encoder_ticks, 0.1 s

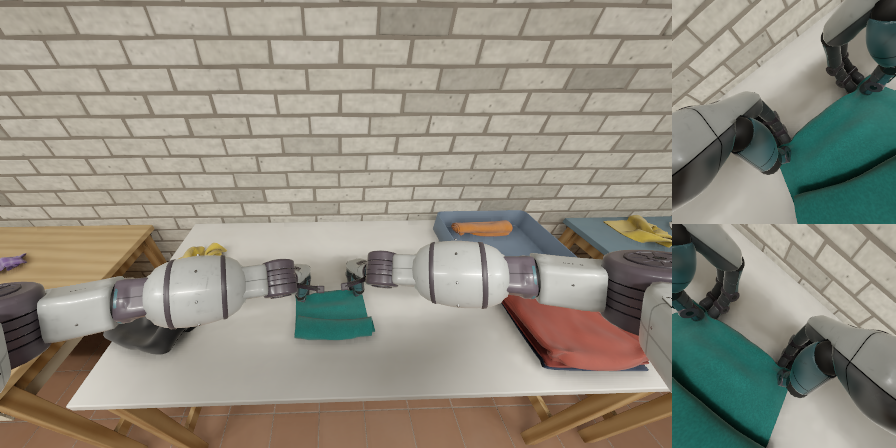R joints 88 41 -100 106 32 -55 72, 682 -67 818, -2 0 -100, 97 24 -2, 5, tips 23 51 149, 30 75 152, 6 78 153. L joints 80 45 -92 110 28 -66 78, 661 109 818, -2 0 -100, -100 4 2, 4, tips 23 -50 149, 30 -74 152, 6 -75 153. Torso joints 516. Base. Head 0 38. Camera 175 0 1502, 79 0 -61, 0 -100 0
3045,2511,908,3249,2417,1417,2868,5,23,51,149,30,75,152,6,78,153,2955,2557,1006,3301,2362,1300,2937,4,23,-50,149,30,-74,152,6,-75,153,516,0,0,2048,2047,2480

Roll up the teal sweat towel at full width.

3043,2511,908,3246,2415,1420,2868,13,22,44,152,30,78,154,6,78,153,2953,2555,1005,3297,2360,1303,2937,12,22,-43,152,30,-76,153,6,-75,153,516,0,0,2048,2047,2480
